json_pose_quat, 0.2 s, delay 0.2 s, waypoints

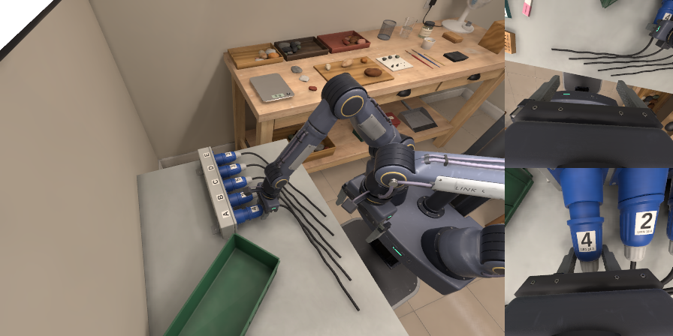R 504 -302 40, 19 -3 -98, -13 -99 0, 46. L 374 -43 316, 0 0 -100, 0 -100 0, 110. Camera 765 100 906, -30 -55 -78, -89 45 2
{"right": {"position": [0.504, -0.302, 0.040], "rotation": [0.006, 0.993, -0.065, 0.098], "gripper": 0.046}, "left": {"position": [0.374, -0.043, 0.316], "rotation": [0.001, -1.000, 0.000, 0.000], "gripper": 0.110}}

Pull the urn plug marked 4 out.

{"right": {"position": [0.507, -0.303, 0.046], "rotation": [0.006, 0.993, -0.061, 0.100], "gripper": 0.034}, "left": {"position": [0.375, -0.042, 0.316]}}
